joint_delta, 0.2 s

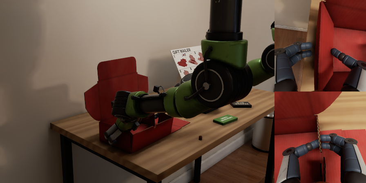R joints -6 -5 76 62 -43 39, 553 -108 42, 72 3 -70, 5 -100 0, 0, tips 0 -7 127, 12 7 129, -12 7 131. L joints -3 -10 84 59 -51 52, 500 120 37, 59 -7 -81, 1 -100 10, 44, tips 0 34 130, 12 -27 131, -12 -27 130. Torso joints 777. Base. Camera -264 811 501, 67 -69 -27, -72 -70 1

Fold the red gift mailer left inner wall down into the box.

R501506488503496500501t500513494i500486492m500482483 L471489496481573483496t500500500i500505500m500505500 B500500500
